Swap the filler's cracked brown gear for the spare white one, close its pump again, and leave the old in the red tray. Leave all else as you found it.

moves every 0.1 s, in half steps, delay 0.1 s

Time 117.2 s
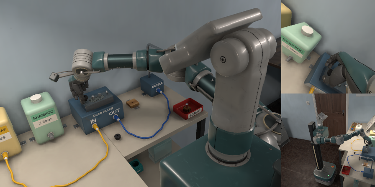C532 R429634456501600500445500583029t515525625i523568625m506569626r490540566l478539560e527587429

R534500542m499494498
R497500537m499494498
R459500505m500499500
R443500470
R470498453m500501500
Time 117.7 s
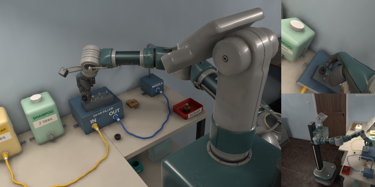C532 R433634463500600500445501584030t513523625i523569625m506568625r490540566l478539560e529588430

R506500458
R544498492
R553498521
R525500524m499493499
R489500508m500494499
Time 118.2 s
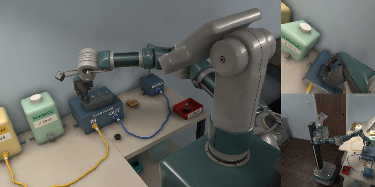C532 R434634458500600500445500583033t515525625i525573626m506573626r490540566l478539560e532587432

R476500495m500499500
R486500495i500497500
Ri500499500
Ri500501500
R499500496i500501500
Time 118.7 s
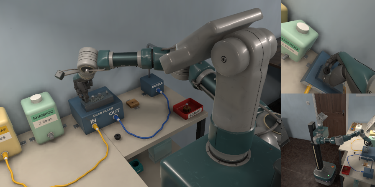C532 R432634459500600500445500584028t515525625i524568625m506569625r490540566l478539560e530587430

R492500479
R491500467
R514498489
R540500518
R530500537m500492498
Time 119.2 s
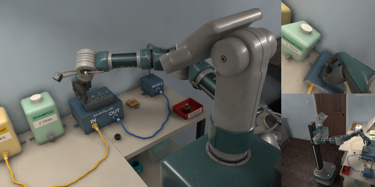C532 R432634456500600500445500584032t515525625i524569625m506575627r490540566l478539560e530587430

R498500538m500494498
R460500507m500499500
R444500472
R469498451
R506498458m500501500
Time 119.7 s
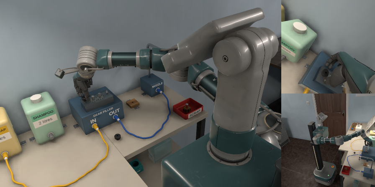C532 R430634461501600499445501584034t511520625i524569625m506568625r490540566l478539560e526588429

R544498492
R556498526
R534500542m499493499
R497500537m499494499
R458500504m500499500
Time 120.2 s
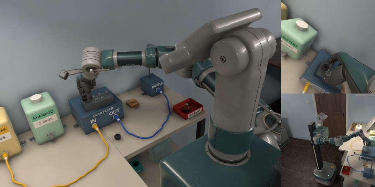C532 R436634461500600500445500584031t515525625i524571626m506570626r490540566l478539560e533587432

R443500470
R470498453
R508500460
R544498492
R555498524
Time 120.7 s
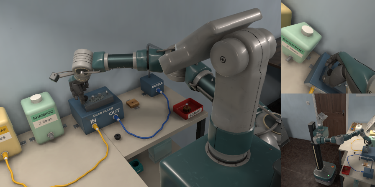C532 R429634456501600500445500583030t515525625i524569625m506569626r490540566l478539560e527587429

R532502541
R497500537m499494498
R459500505m500499499
R444500472
R469500451
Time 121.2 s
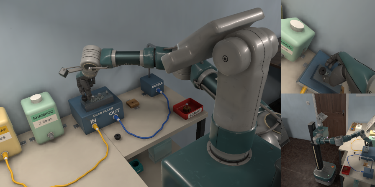C532 R433634463500600500445501584030t513523625i524569625m506568625r490540566l478539560e529588430

R506500458
R544498492
R555498524
R532500541
R497500537m499494499
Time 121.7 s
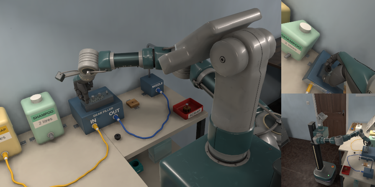C532 R434634458500600500445500583033t515525625i525573626m507573626r490540566l478539560e533587432

R459500505m500499500
R444500472
R470498453
R506500458
R544498492
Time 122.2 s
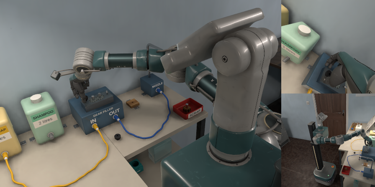C532 R428634458501600500445501583030t514523625i524569625m507569625r490540566l478539560e526588428

R555498524
R532502541
R497500537m499495499
R458500504m499499500
R443500470
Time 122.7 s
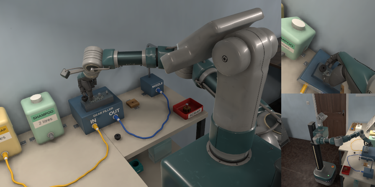C532 R435634463500600500445500584029t515525625i524569626m507569625r490540566l478539560e532588432

R470500453
R506498458
R544498492
R555498524
R534502542
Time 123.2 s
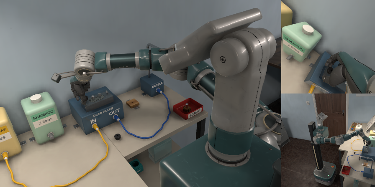C532 R431634456500600500445500583032t515525625i524569625m507575627r490540566l478539560e530587430

R497500537m500495499
R458500504m500499500
R443500470
R470500453
R506498458
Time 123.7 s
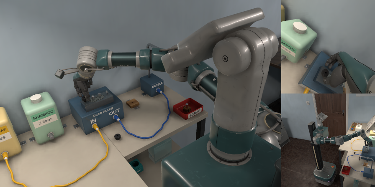C532 R430634461501600499445501584034t511520625i524569625m506568625r490540566l478539560e526588429

R544498492
R555498524
R534500542
R498500538m500493498
R461500504m500499499
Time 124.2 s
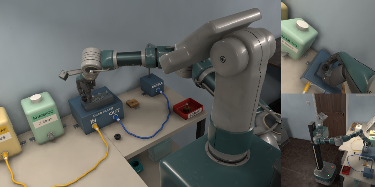C532 R436634461500600500445500583031t515525625i524571626m506570626r490540566l478539560e533587432

R445500473
R476500471
R515500487501494502500
R527498500500460500500
R514498499500424500500
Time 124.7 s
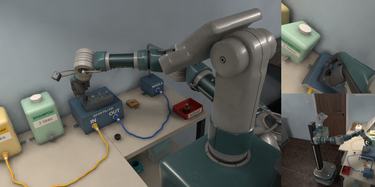C532 R430635459500600500444500583029t515524625i524569625m506569625r490540566l478539560e529588430

R502500499500436500500
R499500498501472502500
hold
hold
R500498497t500503500i500498500
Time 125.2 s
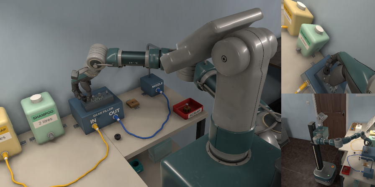C532 R432634459500600501416500555029t515525625i524569625m506569625r490540566l478539560e535591434

Rt500506500i500495500m500494501
Ri500495500m500491501
Rt500505500i500495500m500496500
Rt500500499i500495500
Rt500511497i499496499m500495497r500500499l500500499
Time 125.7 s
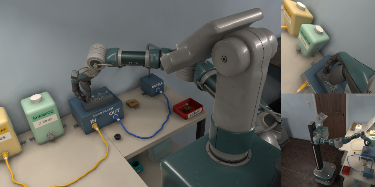C532 R432634459500600501416499555021t515529625i524564626m506564626r490540566l478539560e535591434

Rt502522493i499491497m500489496r500500497l501500497
Rt502524492i498491496m500488495
Rr500500497l501501497
R500498497500518500500i498491497r500500497l501501497
R500498497500540500500
R499498498500552500500i499490497r500500497l500500498
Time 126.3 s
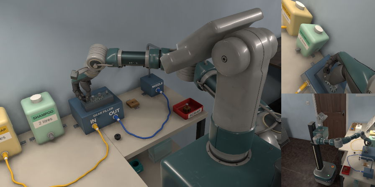C532 R432634459500600500419500559017t515531624i523563625m507563625r490540562l479540556e535591434

R499498498500554500500t504525491i498489497m499486495r500500497l500500498
R500498497500554500500t506528489i498488496m499484494l500500498
R500498497500556500500t508531487i498487495m499483492r500501497l500501498
R502498499502556499500i498487495
R502496499502554499500t509530487m498482492l500501499
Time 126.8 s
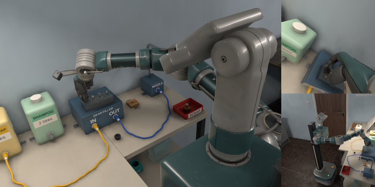C532 R432635459500600499456500590017t511531624i524561625m507564626r490540558l479540553e527587429

R500496497500542500500t510531487r499501499l500501499
R503496498500528500500
R503496498500522500500
R502498499500494500500t511530487r500502499
hold
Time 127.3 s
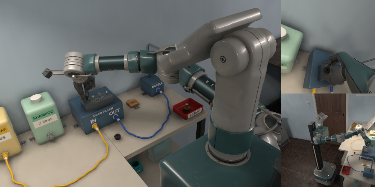C532 R432635459500600500489500599016t515531624i525562625m505563625r490542556l478542551e519586423

R500498497t506531487i497486495m501485493
hold
hold
R499498496500514500500
R498498497500530500500e469514478
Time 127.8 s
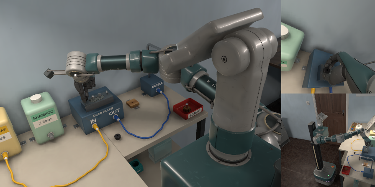C532 R432635459500600500483500599016t518531624i524562625m507562625r490543556l478542551e521586424

R498498497500536500500
R499498496501534502500e462518476
R499498496503520500500
R500498497500508500500
hold
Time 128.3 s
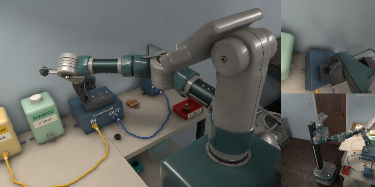C532 R432635459500600500508500600017t515531624i524562625m507564625r490543556l478542551e514589420

hold
R500498497500502500500t505523491i497489496m499487494
R500498497500504500500t502508498i499496499m499495499
Rt500499500i500501500m500501500
Rt500499500m500501500
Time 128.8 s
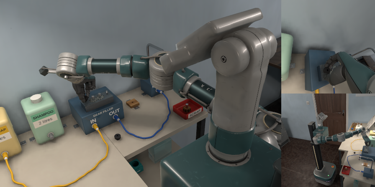C532 R432635459500600499510501599018t514530624i524562625m507564626r490543556l478542551e513589419

Rt501499500i500502500m501502500
R500498497t501498500i500502500m500502500
R500492497t501494500i500506500m500505500r500499501l500499501
R500484497t501488500i499512500m500510499r500499502l501498503
R500470497t501486500i499515500m500514499r500498506l501498506
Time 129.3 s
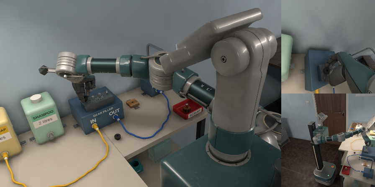C532 R432634459500600499510501599028t515525624i525568625m507569626r490543556l478541551e513589419

R504462495t500484500i499517500m500516500r500499504l501499504
R515474487502492499500t500483500i500517500m499517500r500499507
R531490475502484499500t500486500i500514500m499514500r500499505l500500502
R552498462500476500500r500498503
R566498449500470500500r500500502
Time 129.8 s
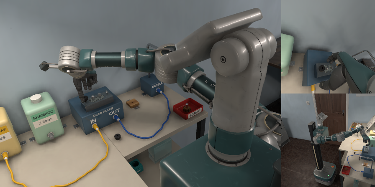C532 R436628456500600500503500600075t515502625i524592626m506592625r490540565l479539557e518584422

R576498441500466500500m500501500r500500501l500500502
R576502439497464500500
R565526447497464500500
R551552458499464498500
R538576467499464498500
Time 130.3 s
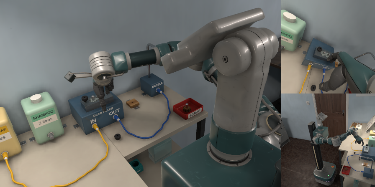C532 R455631442499600501471499596079t515500625i524594626m506594625r490540566l478539559e543582434

R530586473499466498500
R526584478499468498500
R521578482499470498500
R515564487500476500500
R512550489500482500500
